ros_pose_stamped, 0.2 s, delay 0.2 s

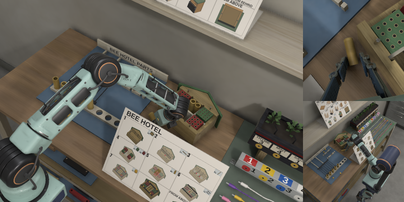R 602 -170 27, 21 35 -91, 85 -53 0, 37. Base. Camera -168 -488 1201, 57 27 -78, 53 -84 9
pose: {position: {x: 0.6021, y: -0.1705, z: 0.0269}, orientation: {x: -0.855, y: -0.475, z: -0.181, w: 0.102}}
gripper: {position: 0.0372}
base: {forward: 0.0000, left: 0.0000, turn_left: 0.000}

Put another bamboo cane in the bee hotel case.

pose: {position: {x: 0.6020, y: -0.1695, z: 0.0268}, orientation: {x: -0.855, y: -0.475, z: -0.181, w: 0.102}}
gripper: {position: 0.0181}
base: {forward: 0.0000, left: -0.0002, turn_left: 0.000}
